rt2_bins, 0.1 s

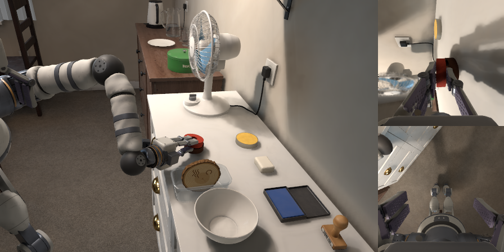R 343 4 1091, 0 0 -100, 0 -100 0, 120. L 510 449 844, 16 96 -23, -3 -23 -97, 19. Camera 889 -194 1371, -44 73 -52, 84 54 5

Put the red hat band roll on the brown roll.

0 128 128 128 128 128 128 0 128 128 128 128 128 129 144
